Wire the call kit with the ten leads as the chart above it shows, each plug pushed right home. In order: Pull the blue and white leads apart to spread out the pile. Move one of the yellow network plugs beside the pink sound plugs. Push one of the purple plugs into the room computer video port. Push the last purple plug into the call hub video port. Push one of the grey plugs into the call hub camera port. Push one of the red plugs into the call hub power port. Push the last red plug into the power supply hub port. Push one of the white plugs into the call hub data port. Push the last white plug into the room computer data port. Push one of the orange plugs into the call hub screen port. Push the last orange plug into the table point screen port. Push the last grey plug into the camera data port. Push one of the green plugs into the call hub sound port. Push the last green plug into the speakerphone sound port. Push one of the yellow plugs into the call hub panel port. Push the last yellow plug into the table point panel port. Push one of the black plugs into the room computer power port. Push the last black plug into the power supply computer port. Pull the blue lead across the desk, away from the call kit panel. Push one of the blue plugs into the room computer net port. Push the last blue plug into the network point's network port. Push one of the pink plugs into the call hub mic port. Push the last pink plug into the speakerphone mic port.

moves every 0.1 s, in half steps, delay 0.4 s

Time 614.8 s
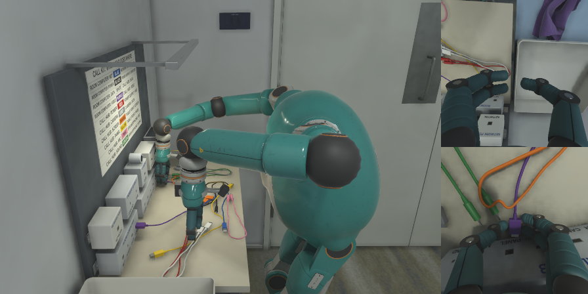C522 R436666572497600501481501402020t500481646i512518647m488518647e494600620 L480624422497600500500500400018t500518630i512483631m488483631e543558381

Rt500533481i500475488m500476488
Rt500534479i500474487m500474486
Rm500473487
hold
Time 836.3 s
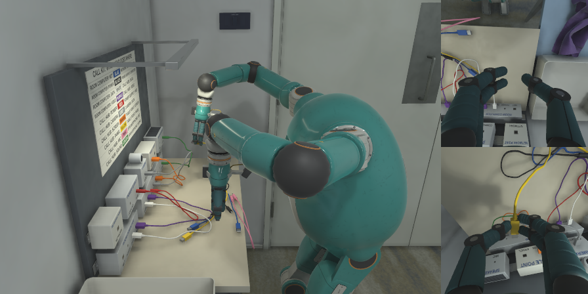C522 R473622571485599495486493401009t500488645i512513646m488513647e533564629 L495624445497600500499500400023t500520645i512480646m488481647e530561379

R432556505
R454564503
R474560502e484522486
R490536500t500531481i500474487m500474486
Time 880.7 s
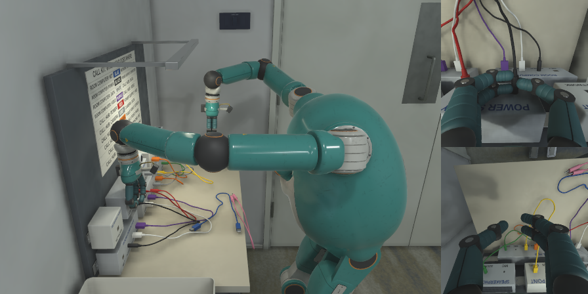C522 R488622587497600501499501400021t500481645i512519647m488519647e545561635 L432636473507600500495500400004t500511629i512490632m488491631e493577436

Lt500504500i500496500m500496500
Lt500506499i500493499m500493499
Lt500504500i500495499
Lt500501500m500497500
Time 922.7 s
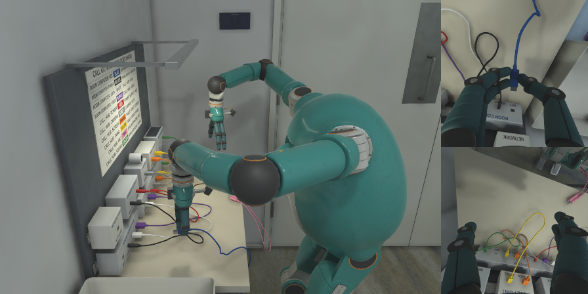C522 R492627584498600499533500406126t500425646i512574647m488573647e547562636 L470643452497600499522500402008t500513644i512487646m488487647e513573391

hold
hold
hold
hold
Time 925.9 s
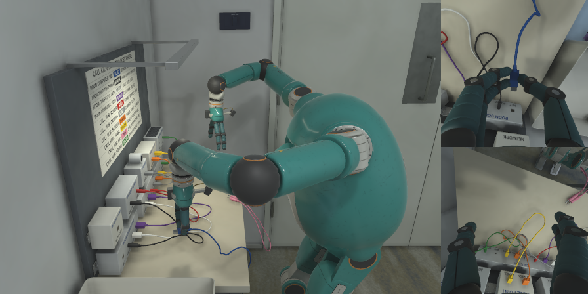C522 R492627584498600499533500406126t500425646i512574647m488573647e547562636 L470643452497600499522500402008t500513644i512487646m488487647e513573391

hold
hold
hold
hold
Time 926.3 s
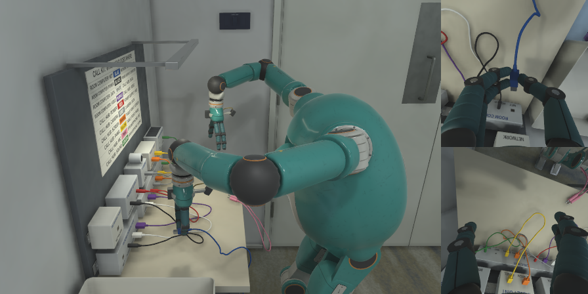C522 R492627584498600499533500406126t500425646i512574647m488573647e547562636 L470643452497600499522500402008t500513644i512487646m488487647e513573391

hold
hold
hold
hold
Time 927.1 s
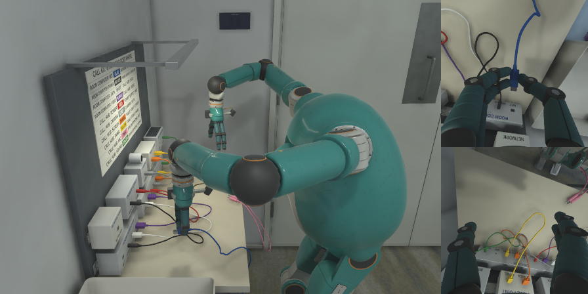C522 R492627584498600499533500406126t500425646i512574647m488573647e547562636 L470643452497600499522500402008t500513644i512487646m488487647e513573391

R527526432500540500500t500507499i500490499m500490499 L476428486498508500500
R525526432500540500500t500506500i500489500m500489500 L478426490498508500500
R525526432498540500500t500506500i500488500m500488500 L480426490500506502500
R525526434498540500500t500507500i500488498m500488497 L484424492500506502500
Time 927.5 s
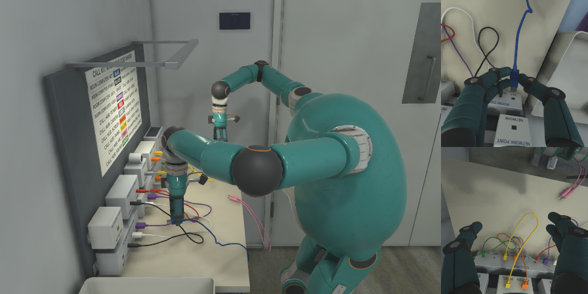C522 R496631574497600500518501402109t500436646i512563647m488562647e542563634 L466631449497600500518501402008t500513644i512487646m488487647e514568391

R525532436500540500500t500508500i500488494m500488493e441516459 L488424492500506502500e502466508
R525538438500540500500t500508500i500487487m500487486 L488424494500506500500
R523544442500540502500t500508498i500488486m500488487 L490424494498506500500
R521550446500540502500t500509494i500490490m500489491 L490424496498508502500
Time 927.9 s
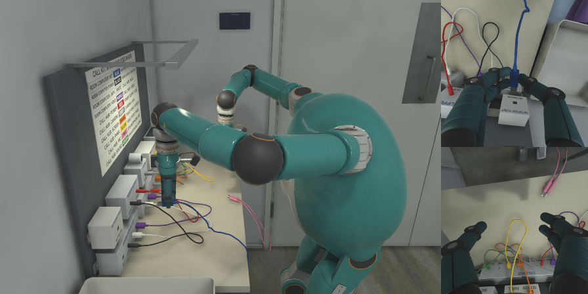C522 R501636559496600501488501401088t500444646i512549647m488549647e530567628 L461615447496600500513501401008t500513644i512487646m488487647e514562393

R519554450500538500500t500509491i500491496m500491497 L492422496500508502500
R519556454500536500500t500511487i500497499m500496499 L492418498500506502500
R500492508500496500500t500511489i500496500m500497500 L504500500500500500500
Rt500509493
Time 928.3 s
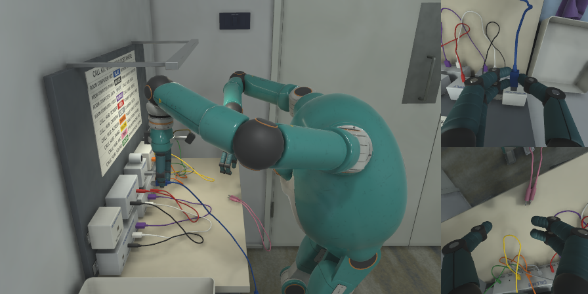C522 R506645546496600503460501408060t500454644i512532633m488531632e517572619 L459599446495600500508500400008t500513644i512487646m488487647e514556395

Rt500507498 L506502502
Rt500500503
Rt500496503i500498499m500498499
Rt500503499i500499500m500499500
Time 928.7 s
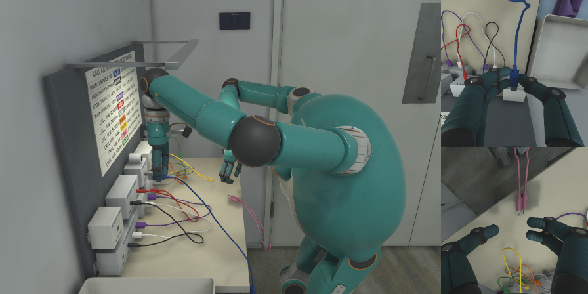C522 R507649543496600504451502413040t500469630i512526631m488525631e511578612 L458596445497600500506500400008t500513644i512487646m488487647e514555396

hold
Ri500501500
hold
hold
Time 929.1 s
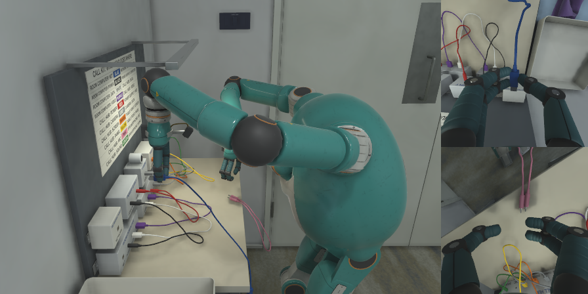C522 R507649543497600504452502412037t500470632i512524630m488524630e512577614 L458596445497600500506500400008t500513644i512487646m488487647e514555396

hold
hold
hold
hold
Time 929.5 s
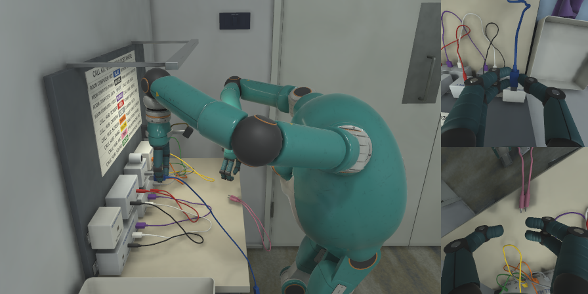C522 R507649543497600504452502412032t500475629i512524630m488523631e512577614 L458597445496600500506500400008t500513644i512487646m488487647e514555396

hold
hold
hold
Lt500468480i500528485
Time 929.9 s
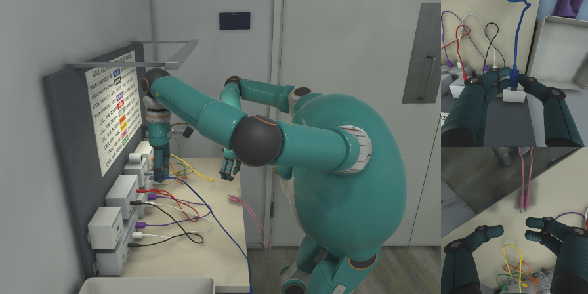C522 R507649543497600504452502412032t500475629i512524630m488523631e512577614 L458597445496600500506500400008t500513644i512487646m488487647e514555396

hold
hold
hold
hold
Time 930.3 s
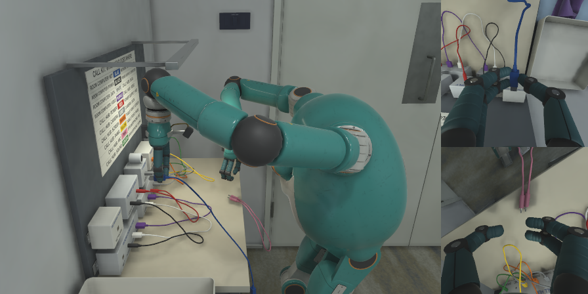C522 R507649543497600504452502412032t500475629i512524630m488523631e512577614 L458597445496600500506500400008t500513644i512487646m488487647e514555396

hold
hold
hold
hold
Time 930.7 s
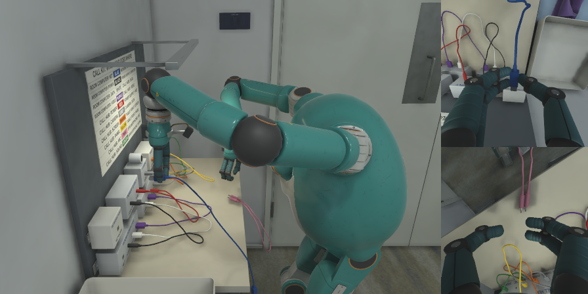C522 R507649543497600504452502412032t500475629i512524630m488523631e512577614 L458597445496600500506500400008t500513644i512487646m488487647e514555396

hold
hold
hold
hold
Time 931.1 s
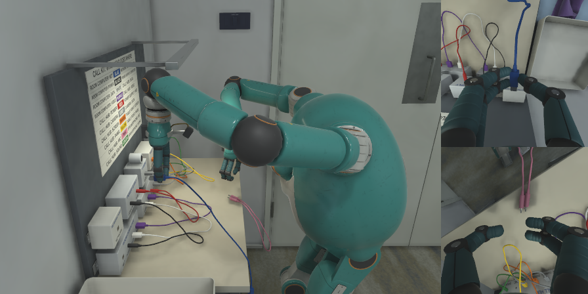C522 R507649543497600504452502412032t500475629i512524630m488523631e512577614 L458597445496600500506500400008t500513644i512487646m488487647e514555396

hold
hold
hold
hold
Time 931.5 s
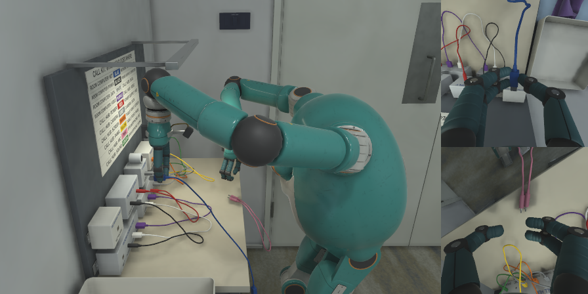C522 R507649543497600504452502412032t500475629i512524630m488523631e512577614 L458597445496600500506500400008t500513644i512487646m488487647e514555396

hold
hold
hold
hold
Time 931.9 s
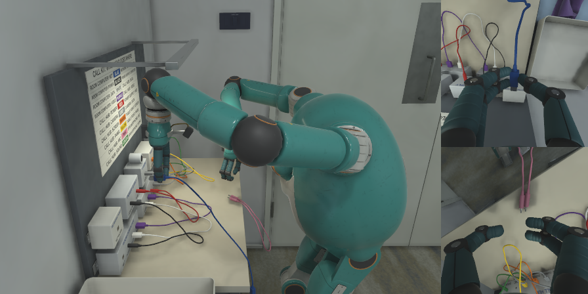C522 R507649543497600504452502412032t500475629i512524630m488523631e512577614 L458597445496600500506500400008t500513644i512487646m488487647e514555396

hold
R504518490500502502500 L492498488514502502500
R508538478498506502500 L482498474530504502500
R510548470498508500500 L475500462538504501500
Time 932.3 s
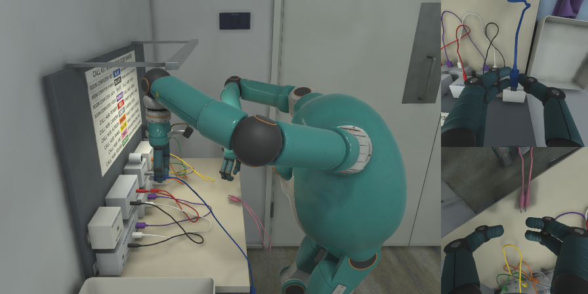C522 R507649543497600504452502412032t500475629i512524630m488523631e512577614 L458597445496600500506500400008t500513644i512487646m488487647e514555396

R508546472500510500500 L473498464538504503500
R508544474500510502500 L478492470536504503500
R508538478500508502500 L482484476536504501500
R506522488 L484468482528502502500
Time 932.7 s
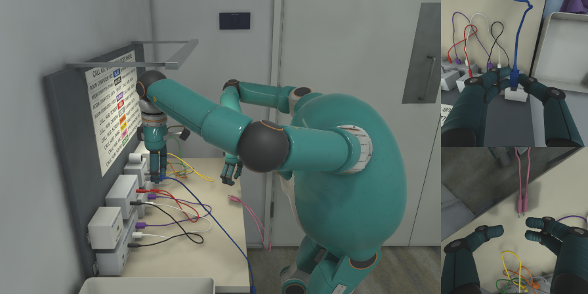C522 R508654540496600503449501414032t500475629i512524630m488523631e511580612 L456596442496599514504514401008t500513644i512487646m488487647e516557393

R502508496 L486456488520502502500
L488444494
L488440496
L488434496e484468528
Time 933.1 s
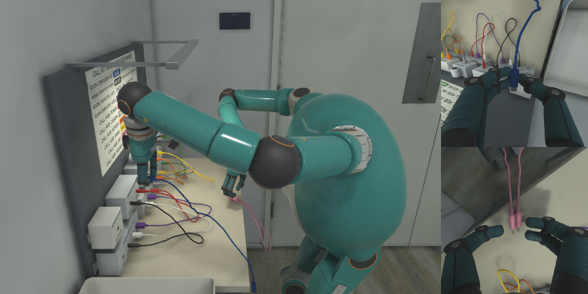C522 R510663535496600504444501417032t500475629i512524630m488523631e506588605 L451593437494592540501540408008t500513644i512487646m488487647e520561387

L490436496e488468528
R500498500 L490436496e487470532
L490436496e481468538
L490436496500500500500e485468540
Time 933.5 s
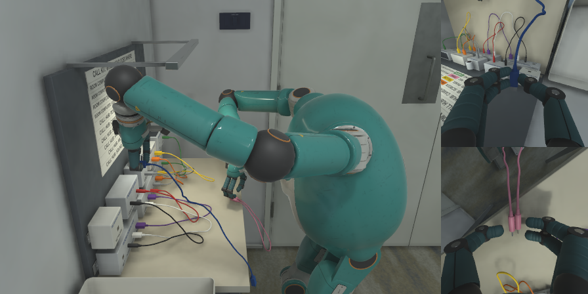C522 R510663534495600504444501417032t500475629i512524630m488523631e506589605 L449581435494589545500546411008t500513644i512487646m488487647e518559389

L490438496e483462546
L490444496
L492452498
L494474498
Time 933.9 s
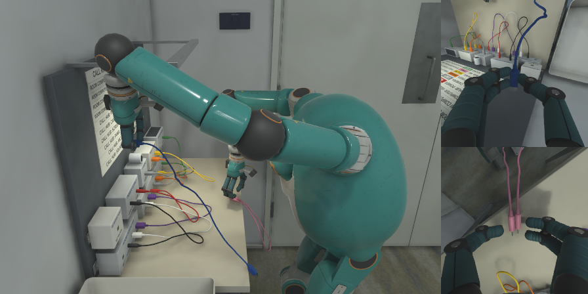C522 R510663534495600504444501417032t500475629i512524630m488523631e506589605 L446567434494589546500546411008t500513644i512487646m488487647e515552396

hold
hold
hold
hold
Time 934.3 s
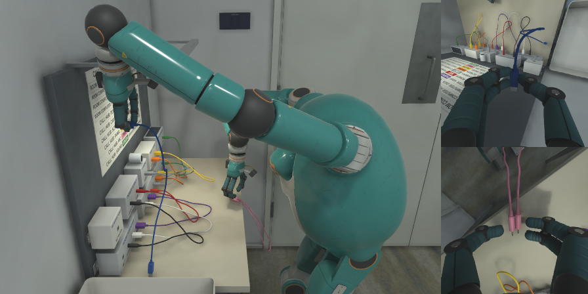C522 R510663534495600504444501417032t500475629i512524630m488523631e506589605 L444556434494589546499546411008t500513644i512487646m488487647e511545406

hold
hold
hold
hold
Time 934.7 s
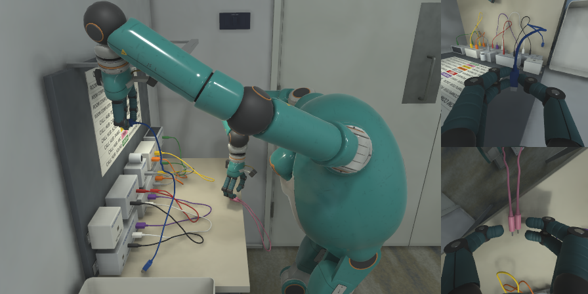C522 R510663534495600504444501417032t500475629i512524630m488523631e506589605 L444556433494589546499546411008t500513644i512487646m488487647e511544408

hold
hold
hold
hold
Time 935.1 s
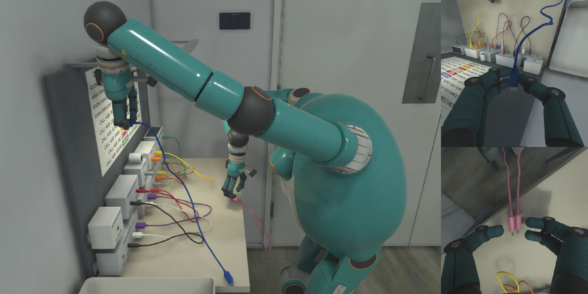C522 R510663534495600504444501417032t500475629i512524630m488523631e506589605 L444556433494589546499546411008t500513644i512487646m488487647e511544408

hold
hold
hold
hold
